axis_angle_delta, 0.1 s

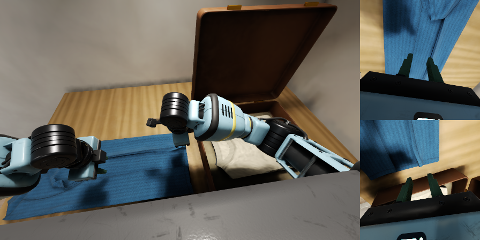R 432 -57 892, 18 -13 -97, 98 1 18, 36. L 366 225 894, 18 0 -98, 98 0 18, 35. Base. Head -8 52. Camera 163 -10 1355, 61 -9 -79, -14 -99 0

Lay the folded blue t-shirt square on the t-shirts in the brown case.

right position: -0.9 0.0 0.0; rotation: 0.04 0.31 0.95 3.2
left position: 1.0 -0.5 0.0; rotation: 0.02 0.16 -0.99 3.0
